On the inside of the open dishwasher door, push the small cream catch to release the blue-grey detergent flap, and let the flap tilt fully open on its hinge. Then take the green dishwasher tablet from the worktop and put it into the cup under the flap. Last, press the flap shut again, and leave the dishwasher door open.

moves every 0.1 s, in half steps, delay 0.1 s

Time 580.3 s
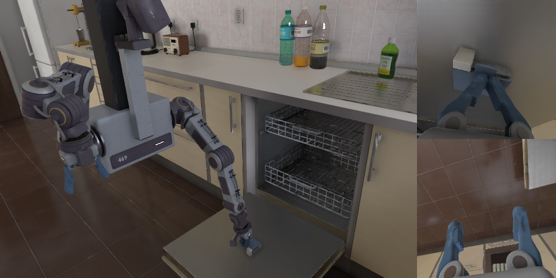C526 R422604405500600500573500568072e406553460 L526765515516597516431500572000e503652513

L498508499
L498506499
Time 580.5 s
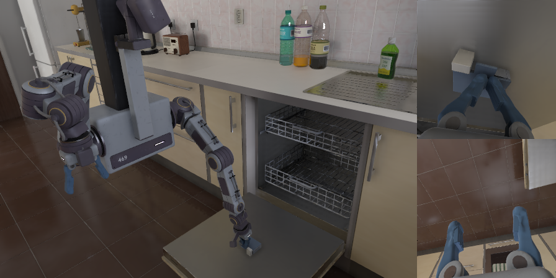C526 R422604405500600500573500568072e406553460 L525766515516597516431500573000e502653514

L500506500
L500506500
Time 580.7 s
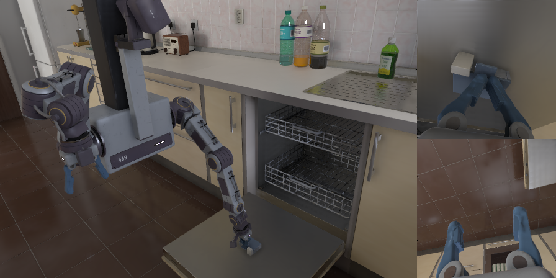C526 R422604405500600500573500568072e406553460 L525766515517597516431500573000e502653514

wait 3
L495474496500500500540
L494442492500500500540e520434459
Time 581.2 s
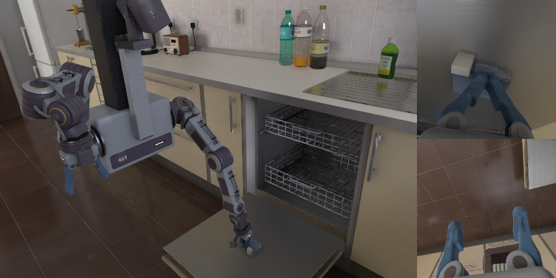C526 R422604405500600500573500568072e406553460 L525766515516597516431500573000e503652513

L492414491500500500540e526404449
L492404491501500498540e524398455
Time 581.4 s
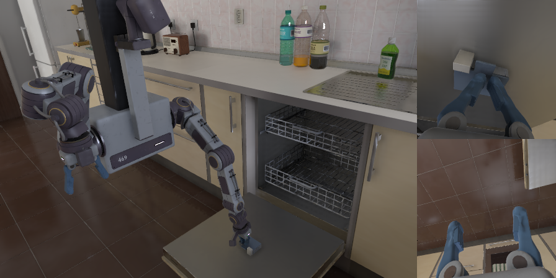C526 R422604405500600500573500568072e406553460 L525762514516597515431500573007e504649511

L491402492503500500540e520398462
L488402492502500501540e515400468
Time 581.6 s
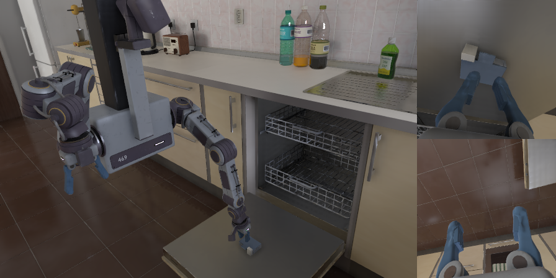C526 R422604404500600500573500568072e406553460 L524754513517597515431500573024e506640507

L491412492502500501539
L492428493
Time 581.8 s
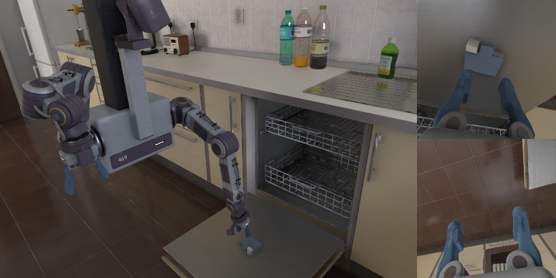C526 R422604405500600500573500568072e406553460 L523745512517597516432500573042e508631504

L495454496
hold
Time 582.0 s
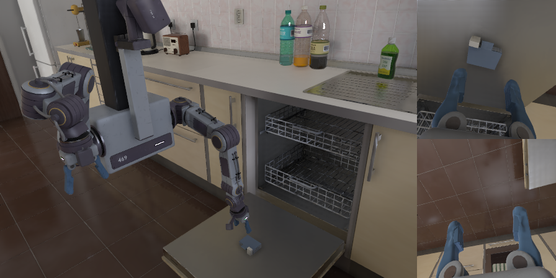C526 R422604404500600500573500568072e406553460 L522737511517597516432500573064e508622502

hold
hold
